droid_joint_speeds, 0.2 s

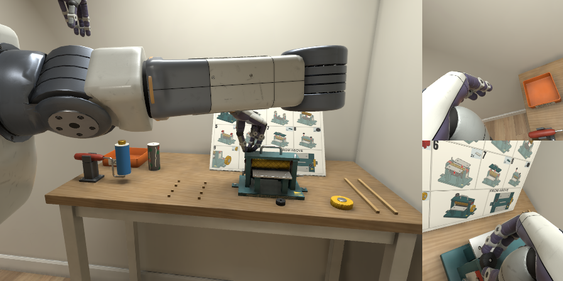R joints 44 95 -46 110 55 -85 88, 433 -587 128, 1 -1 -100, 35 -94 1, 15, tips 11 30 124, 25 59 125, 6 62 125, -10 43 56, -22 42 51. L joints 125 -3 -70 65 -101 107 -115, 512 -97 476, 0 0 -100, -100 0 0, 96, tips 15 12 123, 21 -106 124, 4 -106 125, -13 -107 122, -28 -104 102. Torso joints 614. Base. Camera -299 -344 335, 96 -16 -24, -16 -99 1

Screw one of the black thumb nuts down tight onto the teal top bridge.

[0.00, -0.01, 0.01, 0.00, -0.01, -0.02, 0.00, 0.79, -0.012, -0.054, 0.011, 0.005, 0.036, 0.006, 0.000, 0.037, 0.008, 0.000, 0.000, 0.000, 0.000, 0.000, 0.000, 0.00, 0.01, 0.00, 0.00, 0.00, 0.00, 0.00, 0.00, 0.000, 0.000, 0.000, 0.000, 0.000, 0.000, 0.000, 0.000, 0.000, 0.000, 0.000, 0.000, 0.000, 0.000, 0.000, 0.000, 0.000, 0.000, 0.00]
